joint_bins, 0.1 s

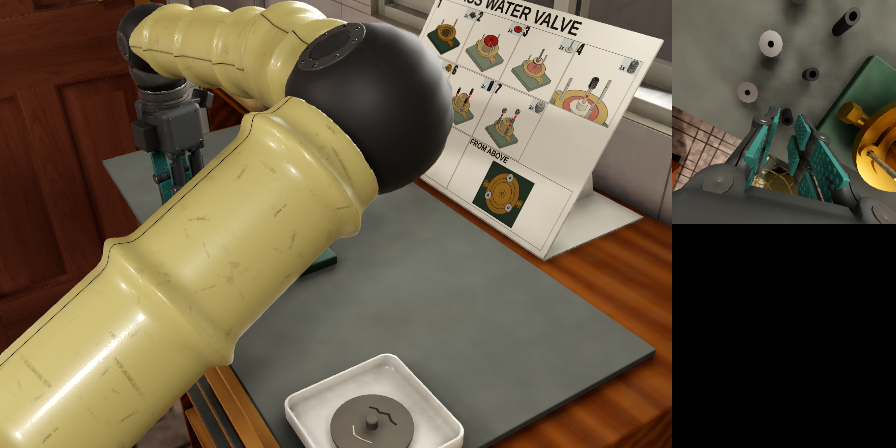R joints 117 15 76 97 -65 -81 -98, 675 136 932, 0 0 -100, -9 -100 0, 23. Torso joints 455. Camera 197 -589 1405, 63 57 -53, 65 -76 -5

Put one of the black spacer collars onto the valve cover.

128 128 128 128 128 129 128 0 128
